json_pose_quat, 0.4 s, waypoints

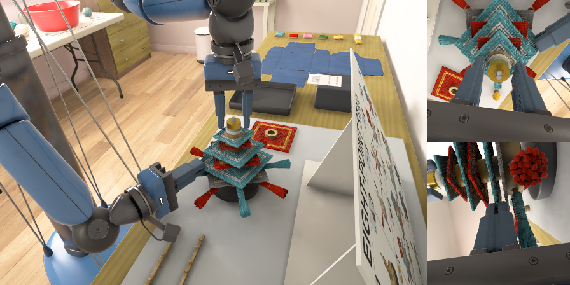R 469 -93 79, 49 87 0, 0 0 -100, 3. L 540 -52 181, 0 0 -100, -97 -26 0, 38. Base. Camera 664 -502 473, -28 75 -59, 95 31 -6
{"right": {"position": [0.469, -0.093, 0.079], "rotation": [0.683, -0.685, 0.179, -0.180], "gripper": 0.003}, "left": {"position": [0.540, -0.052, 0.181], "rotation": [0.001, -0.794, 0.608, 0.000], "gripper": 0.038}, "base": [0.000, 0.000, 0.000]}

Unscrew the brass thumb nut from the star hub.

{"right": {"rotation": [0.685, -0.683, 0.176, -0.182], "gripper": 0.000}, "left": {"position": [0.540, -0.052, 0.182], "rotation": [0.001, -0.431, 0.902, 0.000]}}
